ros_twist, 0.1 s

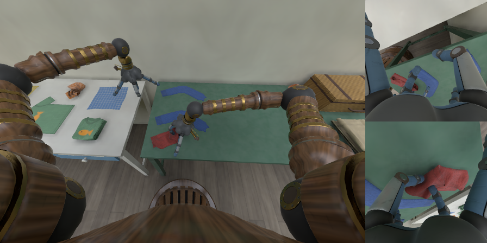R 489 40 825, 3 34 -94, 6 94 34, 24, tips 0 -21 179, 146 0 157, 0 23 180, -146 0 157. L 747 312 964, 0 0 -100, 94 35 0, 51, tips 0 35 179, 146 0 157, 0 -35 179, -146 0 158. Base. Head 0 56. Camera 108 1 1547, 55 0 -83, 1 -100 0

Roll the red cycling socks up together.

right_twist: {linear: {x: 0.000, y: 0.013, z: 0.000}, angular: {x: 0.23, y: 0.00, z: 0.00}}
right_gripper: {position: 0.013}
right_thumb: {thumb_x: 0.000, thumb_y: 0.013, thumb_z: 0.002}
right_index: {index_x: 0.000, index_y: 0.000, index_z: 0.000}
right_middle: {middle_x: 0.000, middle_y: -0.013, middle_z: 0.001}
right_ring: {ring_x: 0.000, ring_y: 0.000, ring_z: 0.000}
left_twist: {linear: {x: 0.000, y: 0.000, z: 0.000}, angular: {x: 0.00, y: 0.00, z: 0.00}}
left_gripper: {position: 0.051}
left_thumb: {thumb_x: 0.000, thumb_y: 0.000, thumb_z: 0.000}
left_index: {index_x: 0.000, index_y: 0.000, index_z: 0.000}
left_middle: {middle_x: 0.000, middle_y: 0.000, middle_z: 0.000}
left_ring: {ring_x: 0.000, ring_y: 0.000, ring_z: 0.000}
cmd_vel: {linear: {x: 0.000, y: 0.000}, angular: {z: 0.00}}
head: {pan: 0.00, tilt: 0.00}
